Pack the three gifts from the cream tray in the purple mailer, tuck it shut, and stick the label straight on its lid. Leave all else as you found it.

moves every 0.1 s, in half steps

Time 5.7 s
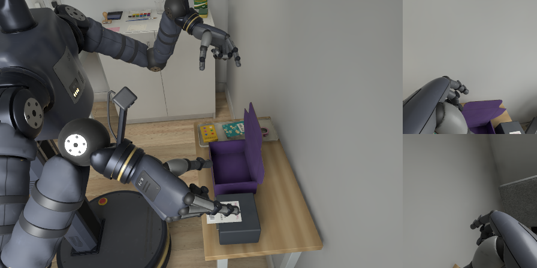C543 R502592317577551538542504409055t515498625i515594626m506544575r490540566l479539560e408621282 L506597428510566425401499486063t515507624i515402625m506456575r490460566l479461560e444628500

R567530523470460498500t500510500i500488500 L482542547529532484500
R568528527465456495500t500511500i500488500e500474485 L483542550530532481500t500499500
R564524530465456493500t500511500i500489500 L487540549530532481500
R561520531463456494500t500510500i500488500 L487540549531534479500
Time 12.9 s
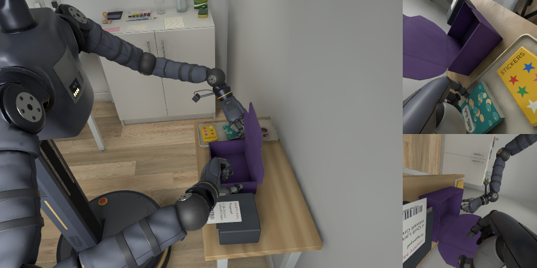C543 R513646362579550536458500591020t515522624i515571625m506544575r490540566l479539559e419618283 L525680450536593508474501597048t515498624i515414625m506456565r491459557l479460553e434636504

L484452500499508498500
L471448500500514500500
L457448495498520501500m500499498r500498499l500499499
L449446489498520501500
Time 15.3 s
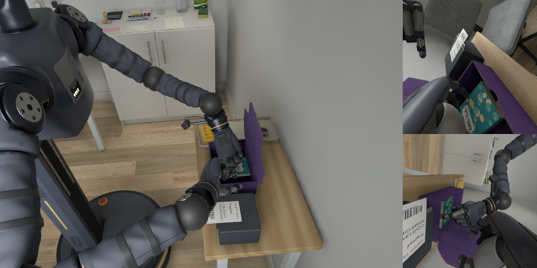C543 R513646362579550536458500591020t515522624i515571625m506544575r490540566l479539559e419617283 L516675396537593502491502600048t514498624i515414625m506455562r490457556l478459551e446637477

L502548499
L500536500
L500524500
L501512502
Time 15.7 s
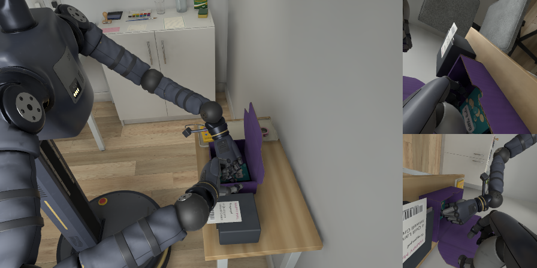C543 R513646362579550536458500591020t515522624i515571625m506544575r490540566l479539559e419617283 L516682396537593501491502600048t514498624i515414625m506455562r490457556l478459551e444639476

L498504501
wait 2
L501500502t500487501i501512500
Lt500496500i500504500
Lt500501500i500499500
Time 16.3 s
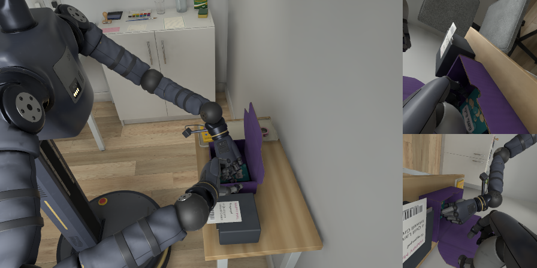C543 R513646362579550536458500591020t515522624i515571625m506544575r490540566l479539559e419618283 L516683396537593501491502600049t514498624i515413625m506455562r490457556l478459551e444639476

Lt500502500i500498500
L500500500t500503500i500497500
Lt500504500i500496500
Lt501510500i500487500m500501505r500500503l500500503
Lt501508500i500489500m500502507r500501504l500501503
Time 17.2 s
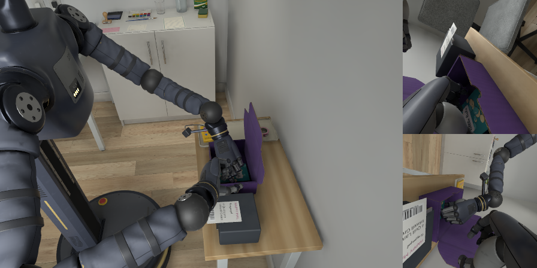C543 R513646362579550536458500591020t515522624i515571625m506544575r490540566l479539559e419618283 L516682396537593501491502600064t515508624i515402626m506457573r490458563l478460557e444639476

L495442504
L491422511
L486418523r500501501l501500501
L482428547r500501502
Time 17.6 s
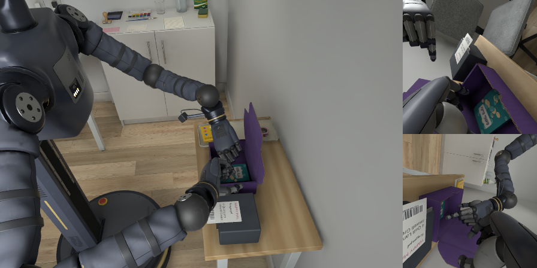C543 R513646362579550536458500591020t515522624i515571625m506544575r490540566l479539559e419618283 L513666399537593501491502600064t515508624i515402626m506456574r490460565l479460559e445636481

L477446567501500502500
L471466583501498502500l500501501
L463482591499496504500
L455494593500494506500
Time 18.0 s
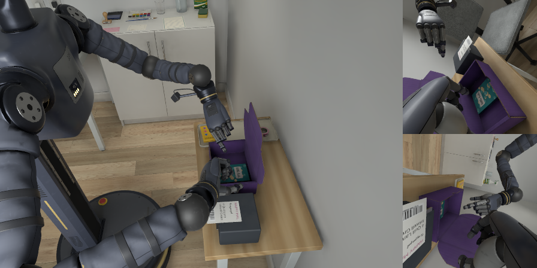C543 R513646362579550536458500591020t515522624i515571625m506544575r490540566l479539559e419618283 L506659417536593502489502599064t515508624i515402626m506456574r490460566l479461560e441635495

L451500593500494506500
L449504593499494504500
L452504594501494504500
L456506595501494504500e433488571
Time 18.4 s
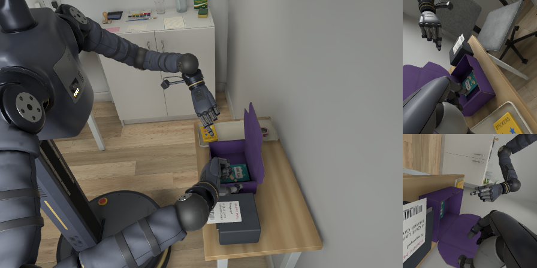C543 R513646362579550536458500591020t515522624i515571625m506544575r490540566l479539559e419618283 L496660437533594503485502599064t515508624i515402626m506456574r490460566l479461560e428634513

L463506589499496504500
L476504556499498504500
hold
hold
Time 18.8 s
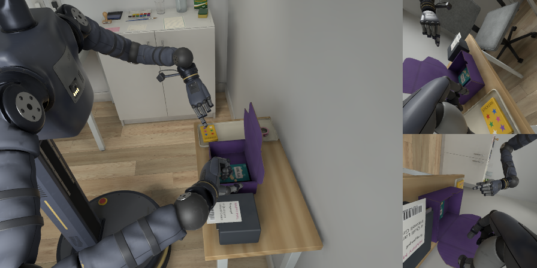C543 R513646362579550536458500591020t515522624i515571625m506544575r490540566l479539559e419618283 L492660447531595503483502599064t515508624i515402626m506456574r490460566l479461560e419632522

hold
L500500500
hold
L499500502
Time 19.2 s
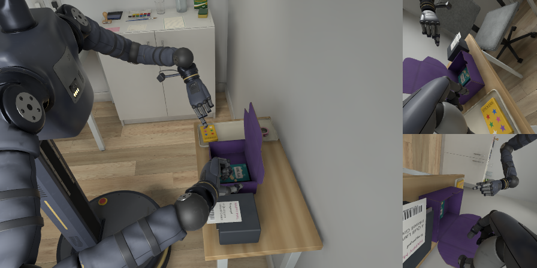C543 R513646362579550536458500591020t515522624i515571625m506544575r490540566l479539559e419618283 L492661447531595503483502599064t515508624i515402626m506456574r490460566l479461560e419632521

hold
hold
hold
L511532501
L521564502
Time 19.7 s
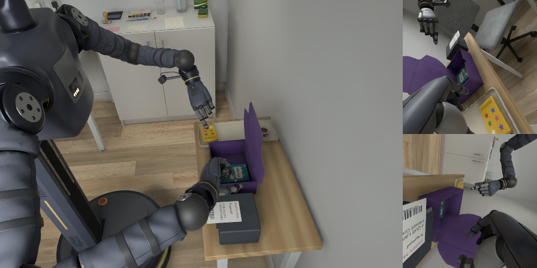C543 R513646362579550536458500591020t515522624i515571625m506544575r490540566l479539559e419618283 L493665447531595503483502599064t515508624i515402626m506456574r490460566l479461560e419632521

L523574502500498500500
L521566500
L511552501
L504538499
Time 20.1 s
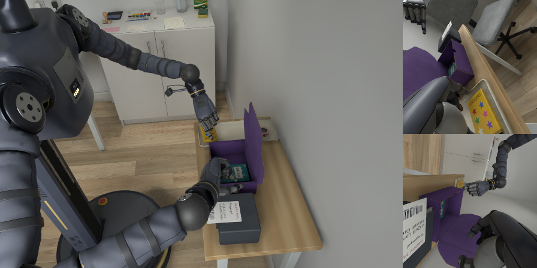C543 R513646362579550536458500591020t515522624i515571625m506544575r490540566l479539559e419618283 L497678448530595504482502598064t515508624i515402626m506456574r490460566l479461560e418636517

L500526500
L499518498
L499514498
L499512498
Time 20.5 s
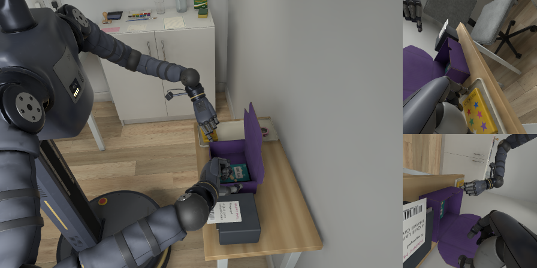C543 R513646362579550536458500591020t515522624i515571625m506544575r490540566l479539559e419618283 L497681447531595504482502598065t514509624i515402626m506456574r490460566l479461560e417637516

hold
hold
Lt502498501
hold
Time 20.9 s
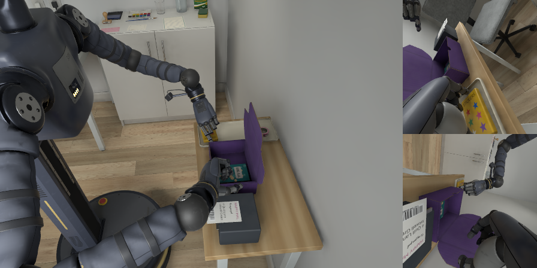C543 R513646362579550536458500591020t515522624i515571625m506544575r490540566l479539559e419618283 L497682447531595505482501598066t513510624i515402626m506456574r490460566l479461560e417637516

Lt503497501
Lt502493501i500501499
Lt502494501
Lt502493501i500500499
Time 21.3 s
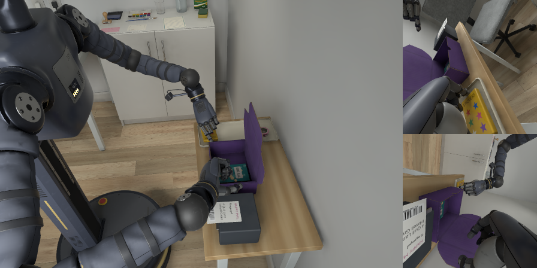C543 R513646362579550536458500591020t515522624i515571625m506544575r490540566l479539559e419618283 L496681447531595505482501598063t513509623i515406627m506456574r490460566l479461560e417637516

Lt502492501
Lt502491501
Li500492498
Lt502493502i500495499
Lt502487502i500503500m500500498r500499498l500499498
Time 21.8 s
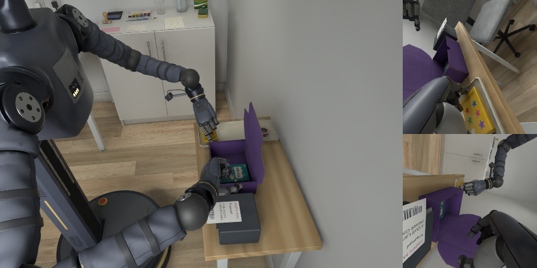C543 R513646362579550536458500591020t515522624i515571625m506544575r490540566l479539559e419618283 L496682447531595505482501598060t514504624i515401626m506456574r490460566l479461560e417637516

L502504499t501485502i500512502m500500497r500500497l501500497
Lt500484501i500513502m500500497r500500497l501500497
Lt501484501i501513502m500500497r500500497l501500497
Lm500500497r500500497
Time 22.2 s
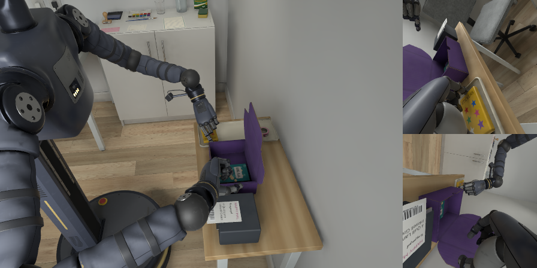C543 R513646362579550536458500591020t515522624i515571625m506544575r490540566l479539559e419618283 L497682447531595504482501598057t514502624i515403626m506456570r490460562l479461556e417638516

Lm500500497r500500497l500500498
Li500513502m500500497r500500497l500500498
hold
L500490500m500500497r500499497l500499498
L499472498500502500500
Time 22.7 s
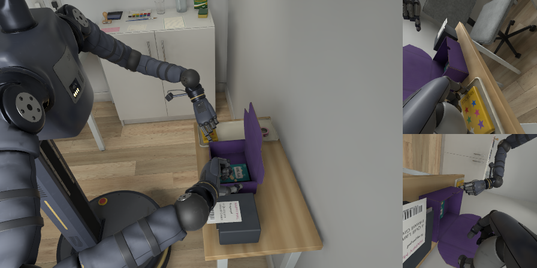C543 R513646362579550536458500591020t515522624i515571625m506544575r490540566l479539559e419618283 L496682447530595504482502598057t514502624i515403626m506456566r491460559l479460553e417637516

L501450496500504500500m500500497l500499498
L502436491500506500500i500514502m500499498r499499499
L503426489500508500500
L501416483500512500500
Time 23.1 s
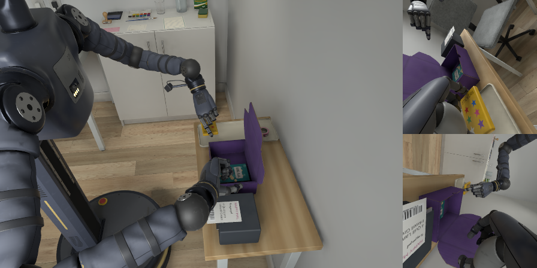C543 R513646362579550536458500591020t515522624i515571625m506544575r490540566l479539559e419618283 L497669445531595503486502599057t514502624i515403626m506455563r490459557l479459552e421634518

L500430485500512500500r500499499l500499499
L500464492
hold
hold
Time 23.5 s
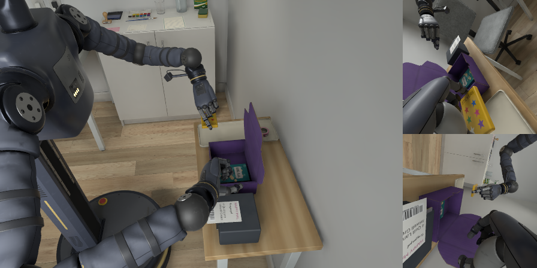C543 R513646362579550536458500591020t515522624i515571625m506544575r490540566l479539559e419618283 L497660443531595501492502600057t514502624i515403626m506455563r490458556l478458551e425631518

hold
hold
hold
L501500498
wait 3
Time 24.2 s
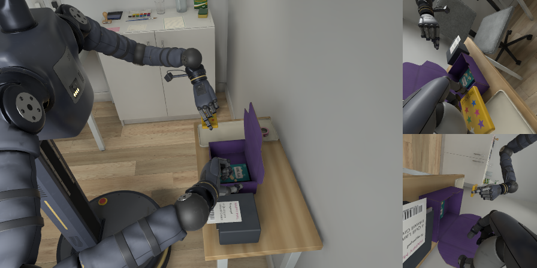C543 R513646362579550536458500591020t515522624i515571625m506544575r490540566l479539559e419618283 L497660443531595501492502600057t514502624i515403626m506455563r490458556l478458551e425631517

L516500462
L532500422
L539498402
L540498404
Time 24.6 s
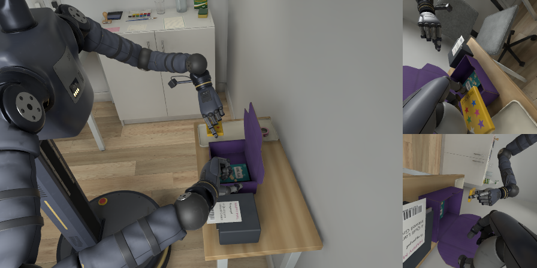C543 R513646362579550536458500591020t515522624i515571625m506544575r490540566l479539559e419618283 L503660430531595501492502600057t514502624i515403626m506455563r490458556l478458551e434633507

L538498406
L536498407
L535502409
L534510414
